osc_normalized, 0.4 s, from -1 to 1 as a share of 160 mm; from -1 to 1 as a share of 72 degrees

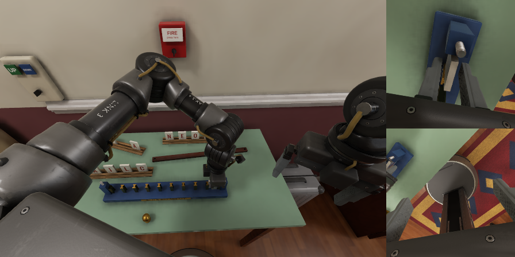R 362 -151 335, 0 0 -100, -18 -98 0, 110. L 421 46 78, 0 0 -100, -93 -37 0, 24. Head 20 45. Camera 144 28 653, 66 24 -71, 34 -94 0

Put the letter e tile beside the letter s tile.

[0.000, 0.000, 0.000, 0.000, 0.000, 0.000, -1.00, 0.008, 0.009, 0.137, 0.000, 0.000, 0.000, 0.56, 0.000, 0.000]
